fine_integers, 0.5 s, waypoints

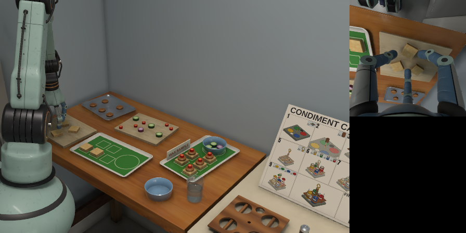R 241 249 875, 0 0 -100, 35 94 0, 52, tips 0 -34 147, 29 17 146, -30 17 147. Base. Camera -595 -939 1663, 71 51 -48, 60 -80 3
24126,24907,87495,5532,30897,-60,5168,0,-3400,14662,2883,1653,14643,-2960,1729,14650,0,0,0

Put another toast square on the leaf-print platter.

24227,25057,86087,5517,30910,-1,5591,0,-3600,14662,3083,1753,14643,-3160,1829,14650,0,-2,-1
